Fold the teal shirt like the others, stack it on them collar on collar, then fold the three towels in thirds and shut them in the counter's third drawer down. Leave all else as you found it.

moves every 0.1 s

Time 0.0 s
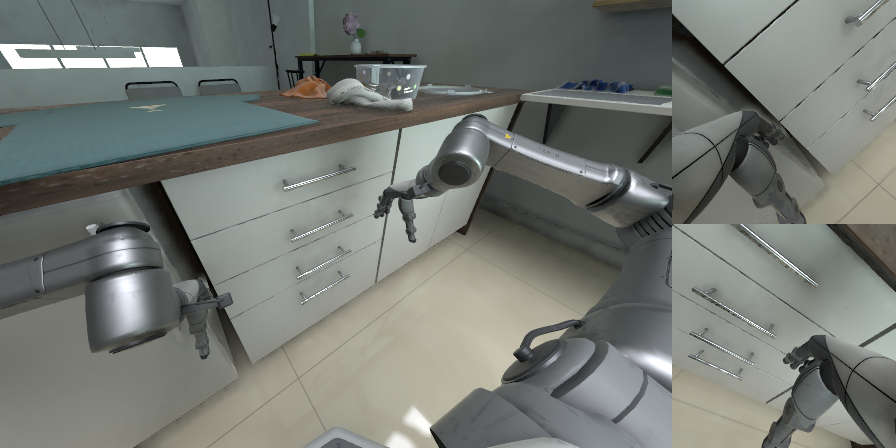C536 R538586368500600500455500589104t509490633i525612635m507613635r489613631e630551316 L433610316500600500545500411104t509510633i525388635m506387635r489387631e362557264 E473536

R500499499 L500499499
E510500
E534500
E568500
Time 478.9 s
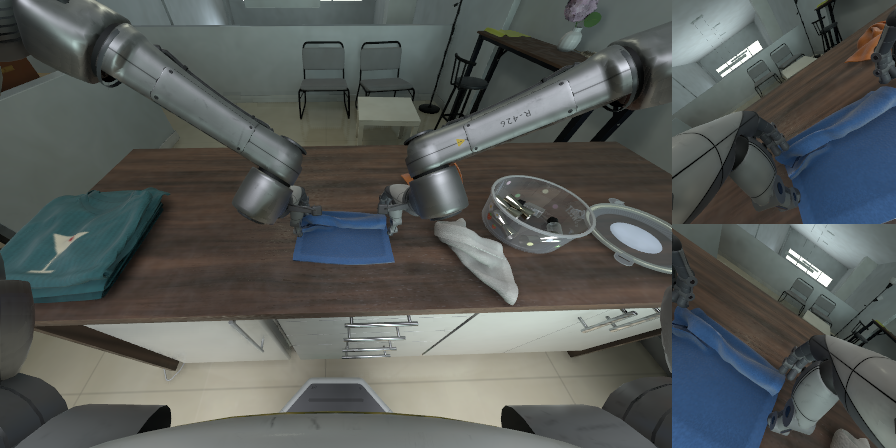C549 R534612353493600506496493600057t513514634i525587636m506587636r489588632e605508315 L477613352507600507499507400057t513486634i525413635m507413635r489412632e416500321 E500549

R499511480501502498500t500503500i500498500m500499500r500494500 L499511484i500505500m500505500r500505500
R500511479500502498500t501516497i499491499m500495499r500494500e492508509 L499512483501502502500t500497500i500505500m500505500r500505500
R500511479500502498500t500500499i500497500m500497500r500498500e489508510 L499511483t500502500i500499500m500500501r500504500
R499512481501501498500t500501500i500496500r500498500 L499511484500501502500t500494499i500505500m500502500
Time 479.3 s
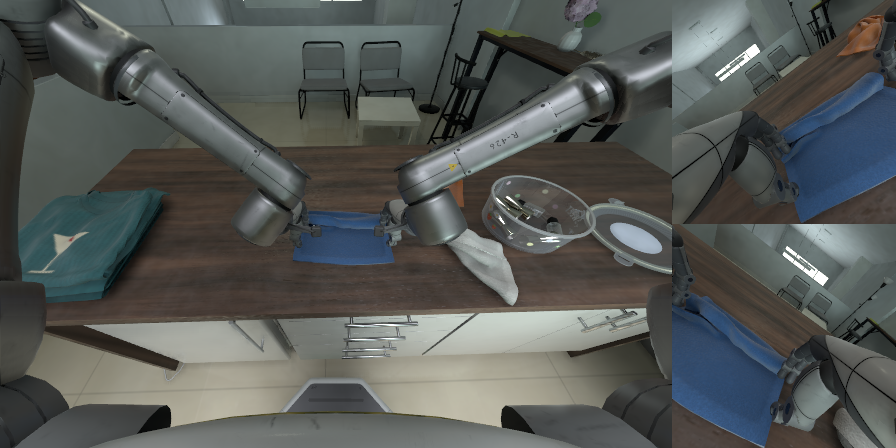C549 R535618344496600508499492600039t514524633i525579635m506580635r489580632e601511319 L477618345504600508496508400044t514480634i525419635m506419636r489420632e418504324 E500549

R499514484t500508499i500495499m500497499 L499514486500501501500t500499500i500501500e509512508
R500516488t500499501i500499500m500499500 L500516488t500497500m500502500
R500516493t500498500i500501500 L500516493t500490498i500505499m500505499
R500515496t499495501 L500514497t500501500i500500501m500501500
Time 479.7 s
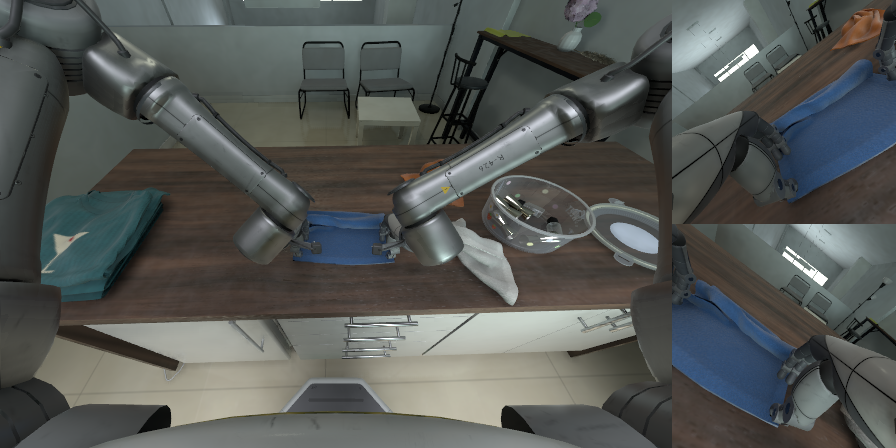C549 R534625340497600508498492600038t514524634i525578635m506579635r489580632e599518323 L477625341504600508495508400032t515472633i525424635m506423635r489421632e421510328 E500549

R500513498 L500514499i500499500
R500512499 L500513499t499506501
R500508499 L499507499
hold
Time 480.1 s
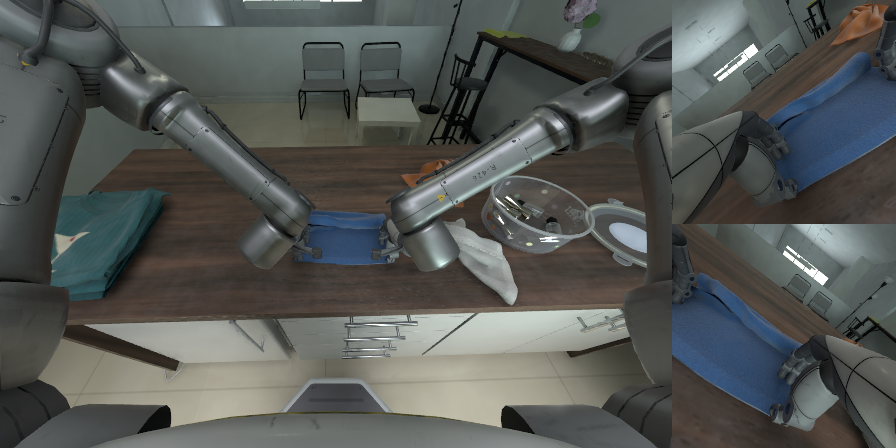C549 R535628340497600508498492600038t514524634i525578635m506579635r489580632e599522325 L477628341504600508494508400037t515475633i525422635m506422635r489421632e422514330 E500549

R499504501500501500500t500498500
R499504501 L500504500t499504501
Lt499505501
Rt500499501i500499500m500498500r500497500 Lt499502501i500501500m500502500r500503500
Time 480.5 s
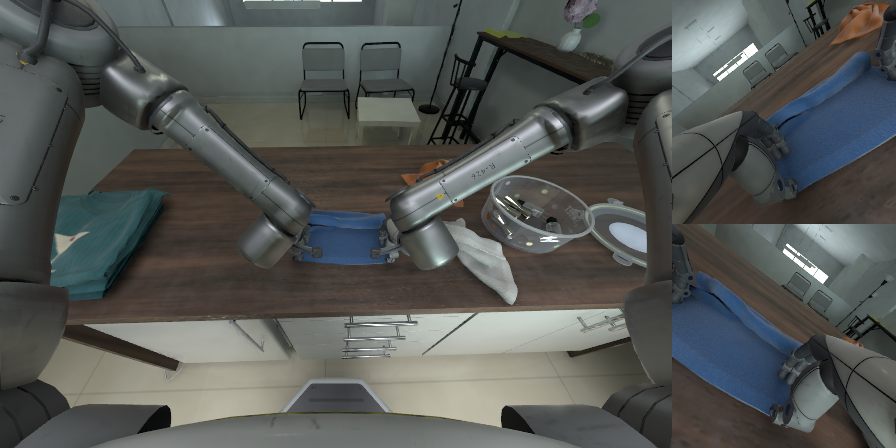C549 R535628340497600507499493600038t514524633i525578635m506578635r489579632e599521325 L477628341503600507495507400037t515475633i525421635m506422635r489421632e422514330 E500549

Rt500502501i500496500m500495500r500494500 Lt500498501i500504500m500505500r500506500
Rm500495500
Rt500503500i500496500m500495500r500494500 Li500504500m500505500r500506500
Rt501504500i500496500m500495500r500494500 Lt500497500i500504500m500505500r500506500
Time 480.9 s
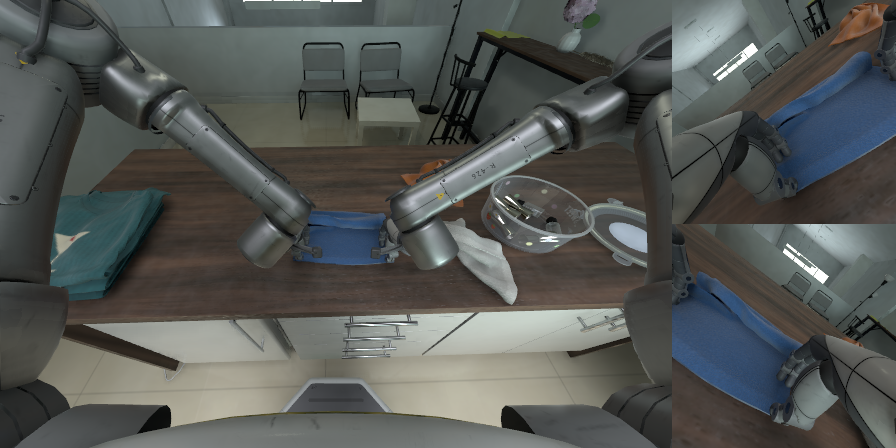C548 R535628340497600507499493600032t514525634i525574635m506573635r489572632e599521325 L477628341503600507494507400030t515473634i525426635m506427635r489428632e422514330 E500549

Ri500496500m500495500r500494500 Li500504500m500505500r500506500
Ri500496500m500495500r500494500 Li500504500m500505500r500506499
Rt501504500i500496500m500495500r500494500 Lt500497500i500504500m500505500r500506499
Ri500496500m500495500r500494499 Lt501497500i500504500m500505500r500506500
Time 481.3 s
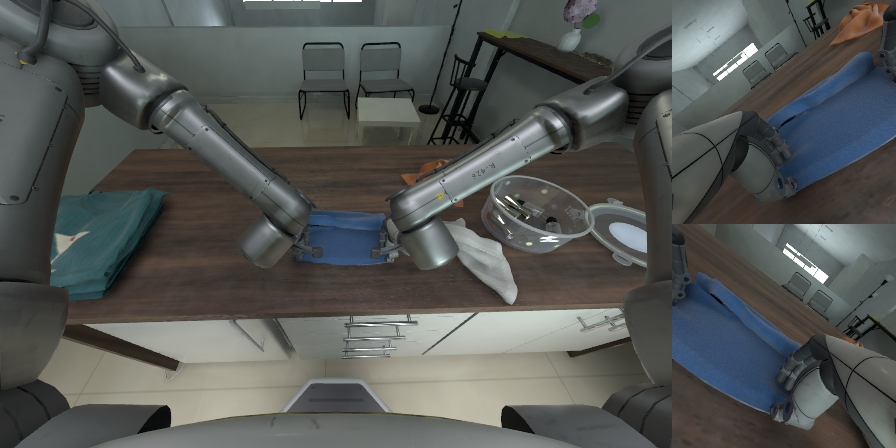C548 R535628340497600507499493600026t515526634i525569635m506567636r489565632e599521325 L477628341503600507495507400025t515472634i525431635m506432635r489435631e422514330 E500549

Rt501505500i500496500m500494500r500494499 Lt501496500i500504500m500505500
Rt500502500i500496500m500494499r500494500 Li500504500m500505500r500505500
Rt500501500i500496500m500494499 Lt500501500i500504500m500505500r500506500
Ri500496500m500495500r500495500 Lt500501500i500504500m500505500
